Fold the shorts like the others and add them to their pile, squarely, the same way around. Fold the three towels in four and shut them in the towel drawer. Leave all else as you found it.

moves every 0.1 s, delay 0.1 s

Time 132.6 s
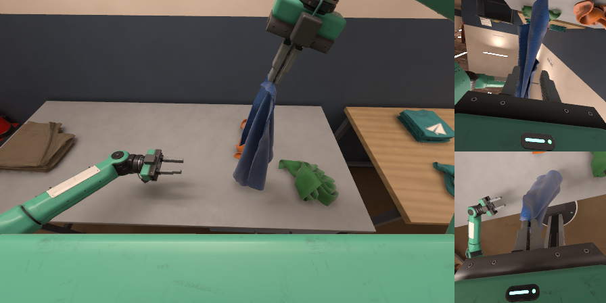C555 R525553335474597500595525482004e624530312 L458638333600508500500500600036e356610256 E500554

hold
hold
hold
hold
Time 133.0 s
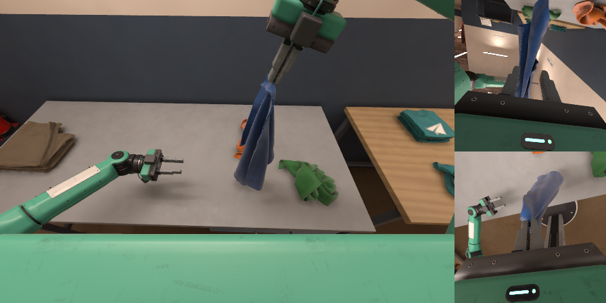C555 R525553335474597500595525482004e624530312 L458638333600508500500500600036e356610256 E500554

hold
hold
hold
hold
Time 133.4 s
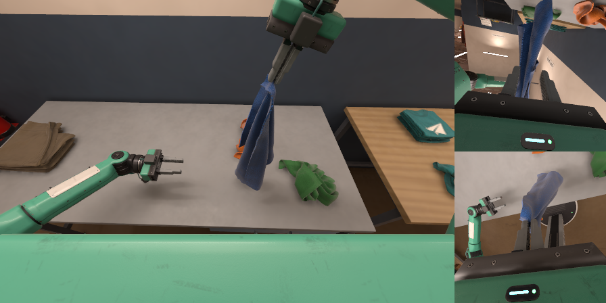C555 R525553335474597500595525482004e624530312 L458638333600508500500500600036e356610256 E500554

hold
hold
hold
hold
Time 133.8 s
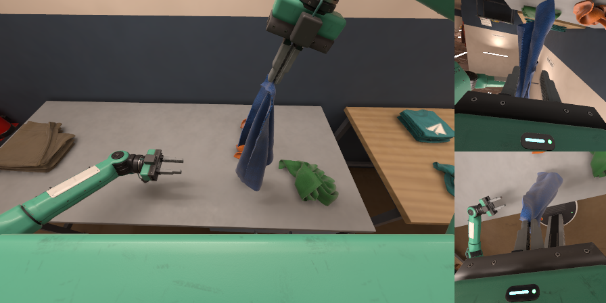C555 R525553335474597500595525482004e624530312 L458638333600508500500500600036e356610256 E500554

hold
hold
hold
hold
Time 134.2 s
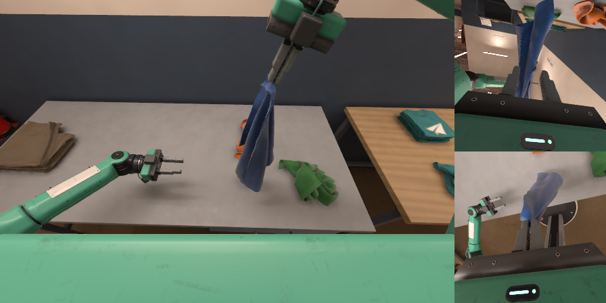C555 R525553335474597500595525482004e624530312 L458638333600508500500500600036e356610256 E500554

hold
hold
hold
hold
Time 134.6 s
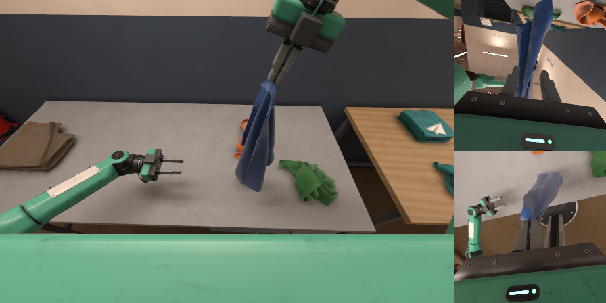C555 R525553335474597500595525482004e624530312 L458638333600508500500500600036e356610256 E500554

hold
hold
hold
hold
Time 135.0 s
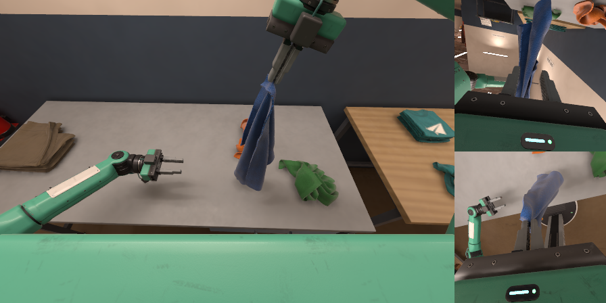C555 R525553335474597500595525482004e624530312 L458638333600508500500500600036e356610256 E500554

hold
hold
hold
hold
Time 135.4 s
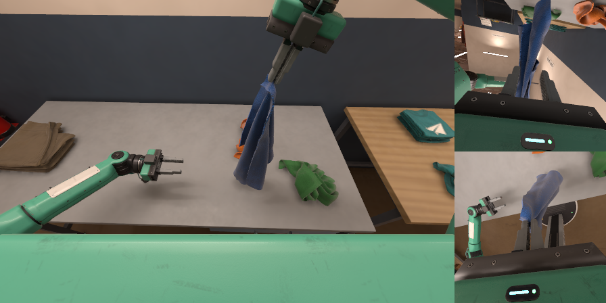C555 R525553335474597500595525482004e624530312 L458638333600508500500500600036e356610256 E500554

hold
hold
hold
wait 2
L515503497500501501500
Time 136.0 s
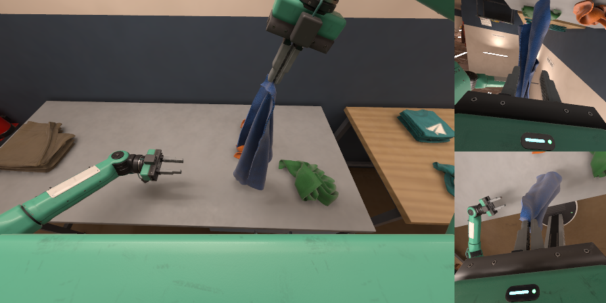C555 R525553335474597500595525482004e624530312 L458638333600508500500500600036e356610256 E500554

L529506494500503501500
L535507493500504501500
L535508493500504501500e515513516
L535508493500504501500
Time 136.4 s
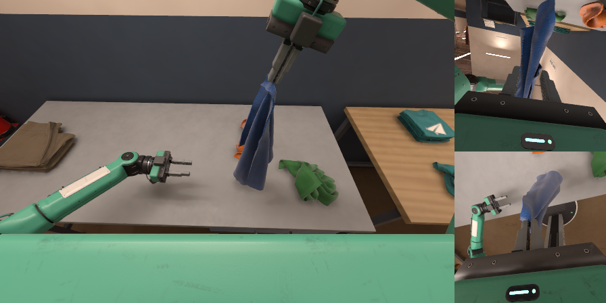C555 R525553335474597500595525482004e624530312 L467641331599509496504500600036e360615259 E500554

L534507493501504501500
L533508493501504502500
L533508493500504502500
L534508493500504501500e519511518
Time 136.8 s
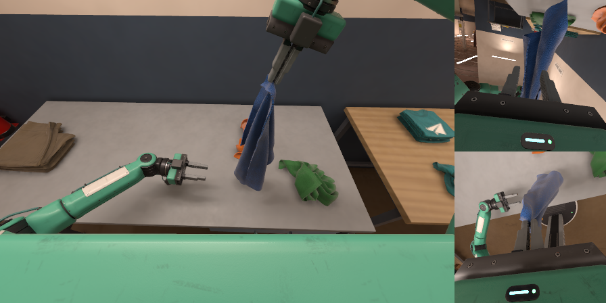C555 R525553335474597500595525482004e624530312 L484645328599511490511500599036e369622267 E500554

L534507493500504501500
L533507493500504502500
L533508493501504502500
L533508493501504501500
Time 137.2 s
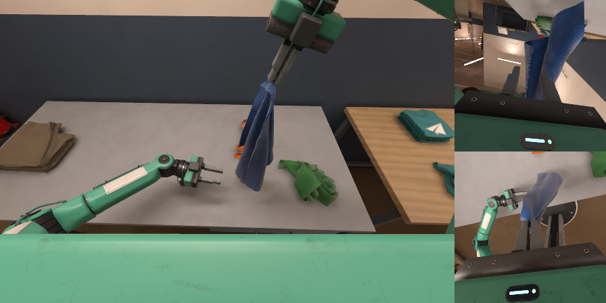C555 R525553335474597500595525482004e624530312 L497648326598513484516500599036e376625272 E500554

L531507494500503501500
L520504496500502501500e513504512
hold
hold
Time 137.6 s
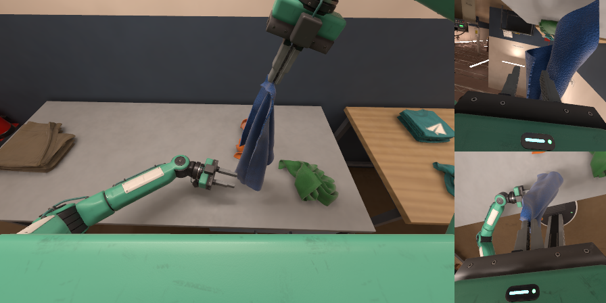C555 R525553335474597500595526482004e624530312 L509651324597514480521500598036e384630278 E500554

hold
hold
hold
hold
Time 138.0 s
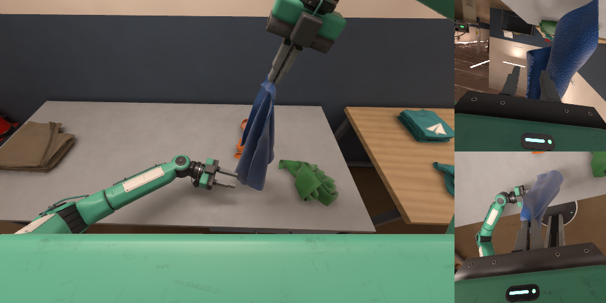C555 R525553335474597500595525482004e624530312 L509651324597514480521500598036e384629278 E500554

hold
hold
hold
hold
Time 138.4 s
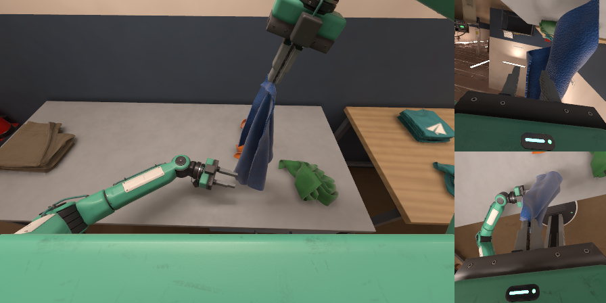C555 R525553335474597500595526482004e624530312 L509651324597514480521500598036e384629278 E500554

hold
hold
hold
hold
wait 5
